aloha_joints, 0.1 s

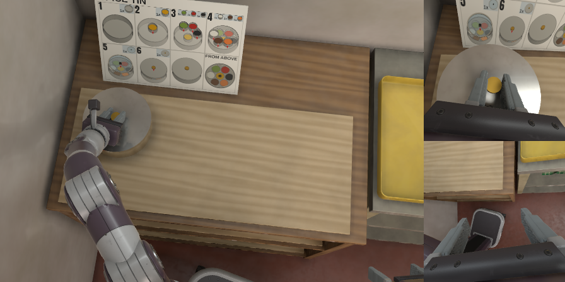R joints 39 -2 1 139 37 47 93, 311 -264 279, 30 31 -90, 41 -90 -18, 94. L joints 51 33 35 81 97 32 45, 483 521 121, 71 4 -70, 6 -100 0, 27. Torso joints 713. Base. Camera 126 115 1423, 28 9 -96, 35 -94 1
[0.886, 0.582, 0.619, 1.409, 1.697, 0.558, 0.779, 0.29, 0.677, -0.041, 0.013, 2.418, 0.639, 0.818, 1.615, 1.00, 0.713, 0.000, 0.000, 0.000]

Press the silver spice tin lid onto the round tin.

[0.888, 0.601, 0.619, 1.391, 1.702, 0.559, 0.774, 0.18, 0.677, -0.040, 0.013, 2.418, 0.638, 0.818, 1.615, 1.00, 0.713, 0.000, 0.000, 0.000]
